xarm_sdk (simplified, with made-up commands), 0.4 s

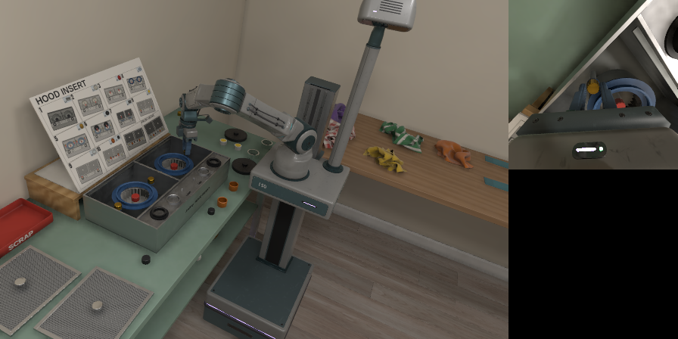R 140 -443 937, 1 0 -100, 63 77 0, 26. Base. Camera 1362 277 1834, -79 -26 -56, -41 90 16
arm.set_servo_cartesian([140.0, -443.3, 937.1, 179.7, 0.3, 140.7])
arm.set_gripper_position(203)
base.move(0.0, 0.0, 0.0)

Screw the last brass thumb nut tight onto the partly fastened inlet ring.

arm.set_servo_cartesian([140.1, -443.4, 948.6, 179.7, 0.3, 140.7])
arm.set_gripper_position(299)
base.move(0.0, -0.1, 0.0)
